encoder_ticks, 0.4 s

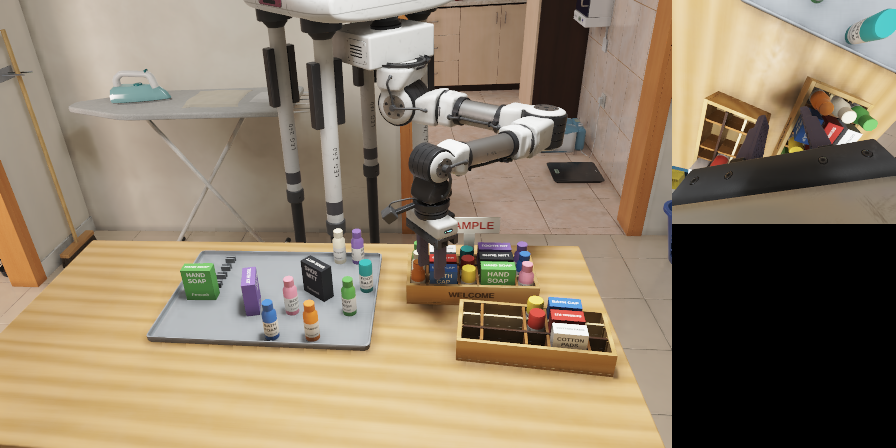R joints -24 88 85 112 91 95 9, 634 -241 120, 1 0 -100, -99 11 -1, 46. Torso joints 681. Base. Camera 1364 -864 759, -76 43 -49, 53 85 -7
1770,3046,3016,3327,3083,3130,2145,46,681,0,0,2048

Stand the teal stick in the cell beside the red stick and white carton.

1845,3037,3015,3430,3077,3135,1966,46,681,0,0,2048
